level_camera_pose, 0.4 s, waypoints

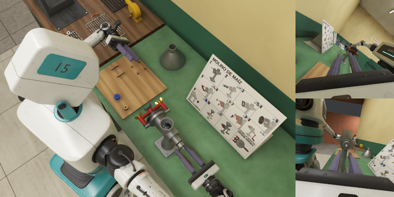R 44 1139 366, -61 -1 80, 80 0 61, 30. L -167 1098 829, 60 0 -80, -56 -72 -42, 32. Base. Camera 2096, -8 88 48, 100 9 0
R511785341439499580580500561030 L458774457560500420444428458032 B500500500

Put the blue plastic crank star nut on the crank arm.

R516778335440503580580497561046 L458774457560500420444428459032
